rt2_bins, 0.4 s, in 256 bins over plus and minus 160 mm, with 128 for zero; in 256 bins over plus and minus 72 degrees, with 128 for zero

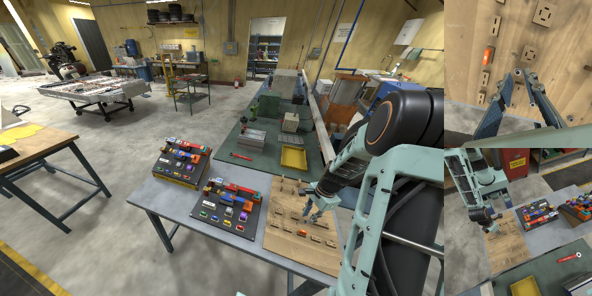R 474 -60 50, 0 0 -100, 84 55 0, 25. Base. Camera 1 168 691, 75 30 -59, 37 -93 0

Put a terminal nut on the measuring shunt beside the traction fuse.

0 128 128 120 128 128 125 209 128 128 128
